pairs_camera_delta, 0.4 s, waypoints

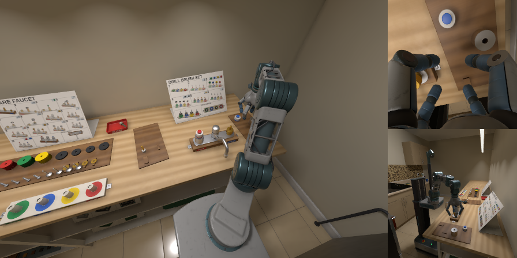R 336 -94 820, 0 68 73, 72 50 -47, 67, tips 0 -43 157, 43 0 157, 0 43 158, -43 0 158. Base. Head -16 47. Camera 683, 0 -68 -73

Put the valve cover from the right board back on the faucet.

position x=+70 y=-4 z=+60 rotation rx=+0.5 ry=-8.0 rz=-8.8 grip=+1 thumb thumb_x=+0 thumb_y=+0 thumb_z=+0 index index_x=+0 index_y=+0 index_z=+0 middle middle_x=+0 middle_y=+0 middle_z=+0 ring ring_x=+0 ring_y=+0 ring_z=+0 | head pan=+0.1 tilt=-0.1
